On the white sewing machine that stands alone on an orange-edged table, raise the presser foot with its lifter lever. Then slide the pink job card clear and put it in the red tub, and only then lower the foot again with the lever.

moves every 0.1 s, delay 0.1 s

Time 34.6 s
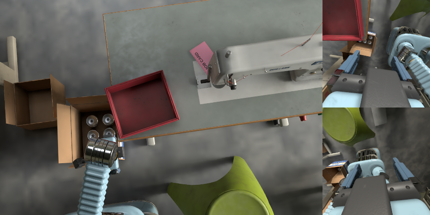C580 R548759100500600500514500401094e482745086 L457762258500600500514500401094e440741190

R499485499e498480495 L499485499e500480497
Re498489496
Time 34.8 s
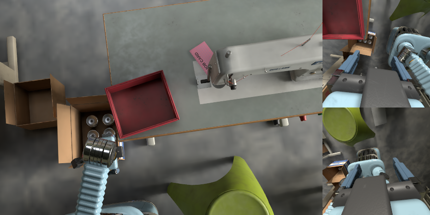C580 R548755101500600500514500401094e482740086 L457758258500600500514500401094e440737189

L499497500
hold
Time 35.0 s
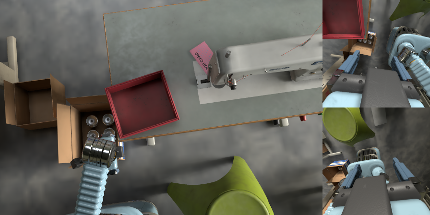C580 R548755100500600500514500401094e481737085 L457758258500600500514500401094e440734189

hold
hold
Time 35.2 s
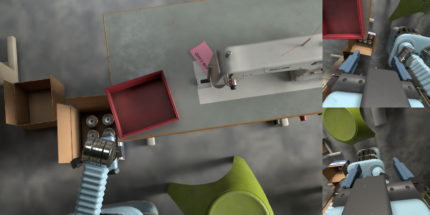C580 R548755100500600500514500401094e481737085 L457758258500600500514500401094e440734189

L507500506503501498500
L515503514506502496500
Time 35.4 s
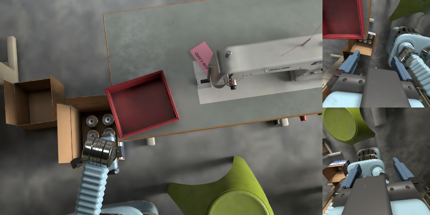C580 R548755100500600500514500401094e481737085 L457757259500600500514500401094e440734189

L525505524509503493500
L533507532511504492494
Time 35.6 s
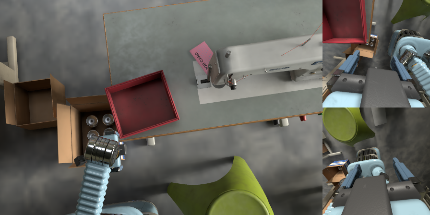C580 R548755100500600500514500401094e482737085 L460758261502600504513503401094e440734189

L538507537512504491500
L541508540512505491487e504501516
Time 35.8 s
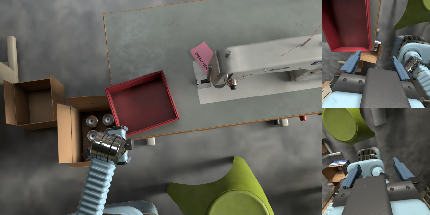C580 R548754100500600500514500401094e481737085 L468761269509599512510512401088e440734192

L542507540513505491500
L543507539513504492489
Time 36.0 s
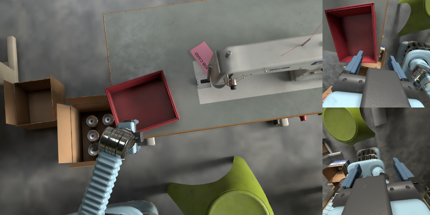C580 R548754100500600500514500401094e481737085 L475762276514597518508517402075e441734195

L544507537513504491500
L545507537513504490490
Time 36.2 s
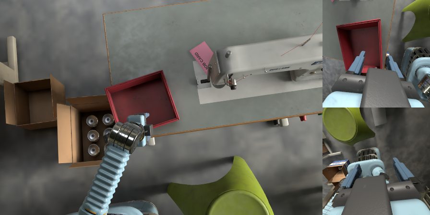C580 R548754100500600500514500401094e481737085 L486764286521594528506527404064e441735199

L545506537513504490500
L545505538513504489491
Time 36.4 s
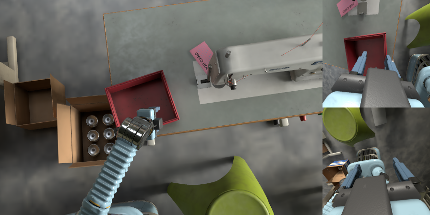C580 R548754100500600500514500401094e481737085 L495766293528589535505535406054e442735204

L544505538514505488500
L543505538514505488491
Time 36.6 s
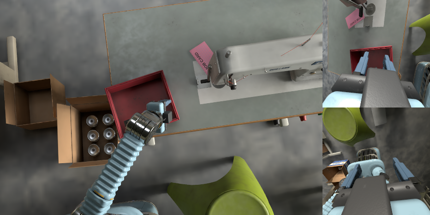C580 R548754100500600500514500401094e481737085 L504768301536584541505542409044e443736209

L543506538514504488500
L542507538514504488500
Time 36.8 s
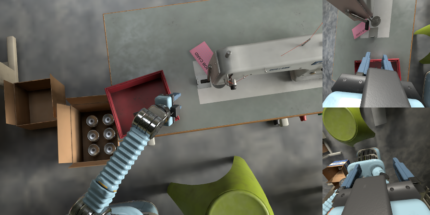C580 R548754100500600500514500401094e481737085 L514769309544577547506550413035e443738214

L539509537514504488500
L536510534513504489494
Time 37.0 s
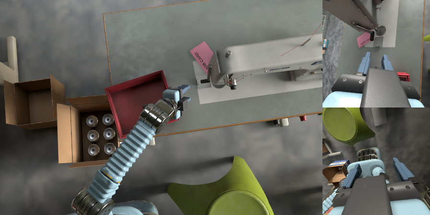C580 R548754100500600500514500401094e481737085 L522771316551568552508557418035e445740220

L528512527509503493500
L520512519505501496500
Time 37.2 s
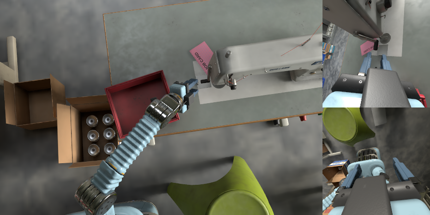C580 R548754100500600500514500401094e481737085 L529774323557561556510562423029e446743226

L515511513
L511509511
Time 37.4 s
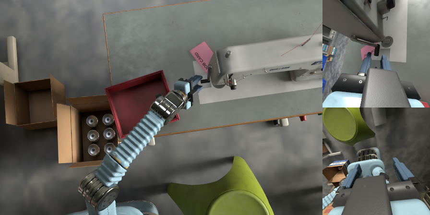C580 R548754100500600500514500401094e481737085 L533777327558558557510564424029e448745231

L507505507
hold
